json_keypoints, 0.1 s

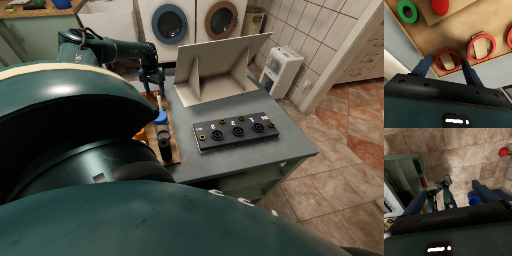R 327 -336 294, 1 -1 -100, -38 -92 1, 110. L 366 677 24, -1 0 -100, -44 90 0, 73. Base. Head 50 49. Camera 80 59 520, 42 50 -76, 76 -65 0
{"right": {"points": [325.6, -334.2, 414.4, 351.8, -275.6, 294.0, 302.0, -395.6, 294.8]}, "left": {"points": [366.8, 676.9, 143.7, 345.5, 718.9, 23.8, 386.8, 635.1, 23.5]}, "base": [0.0, 0.0, 0.000], "head": [0.865, 0.859]}

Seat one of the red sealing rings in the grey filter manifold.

{"right": {"points": [325.5, -334.3, 414.4, 351.7, -275.6, 294.0, 301.9, -395.7, 294.8]}, "left": {"points": [366.9, 676.9, 143.9, 349.8, 710.4, 24.0, 382.8, 643.6, 23.8]}, "base": [0.1, 0.0, 0.000], "head": [0.863, 0.859]}
